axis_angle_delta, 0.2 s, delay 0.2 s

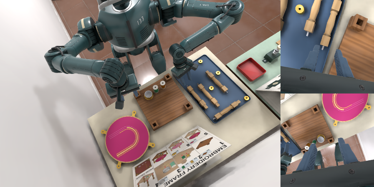R 488 -93 347, 0 0 -100, 0 -100 0, 48. L 395 207 92, 37 15 -92, 37 -93 0, 35. Base. Camera 785 -4 982, -42 -6 -91, 27 95 -18

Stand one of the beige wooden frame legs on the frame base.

right position: 0.0 0.0 0.0; rotation: -0.78 -0.53 -0.35 0.2
left position: 0.6 1.0 -2.6; rotation: 0.01 -0.03 -1.00 5.3
